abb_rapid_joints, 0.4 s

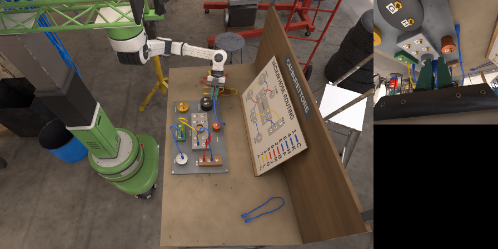R joints -82 57 97 96 -90 -86 89, 687 59 170, -14 -54 -83, 97 -25 0, 12. Torso joints 562. Base. Camera 591 -746 1125, -5 55 -84, 100 0 -7
MoveAbsJ [-81.7,56.8,97.3,96.2,-90.4,-86.2,89.3], vmax, fine, tool0;
g_MoveTo 12.1;
Set_torso [562.1];
Set_base [0.0,0.0,0.0];

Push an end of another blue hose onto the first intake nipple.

MoveAbsJ [-91.3,53.8,105.5,104.1,-85.5,-84.5,88.5], vmax, fine, tool0;
g_MoveTo 0.0;
Set_base [0.0,0.1,0.0];
